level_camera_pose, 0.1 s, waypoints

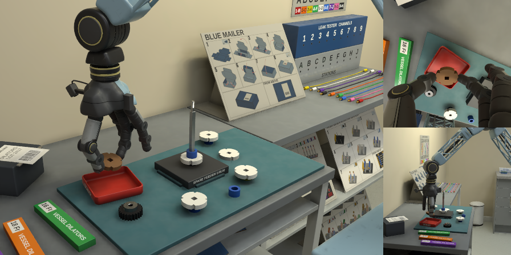R -170 413 830, 0 100 0, 50 0 87, 48, tips 0 -37 175, 30 95 176, 0 34 178, -30 95 176. Camera 505, 1 38 92, 100 -2 0
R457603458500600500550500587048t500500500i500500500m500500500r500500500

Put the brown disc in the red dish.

R457605457499600500529500596034t500516496m500477494
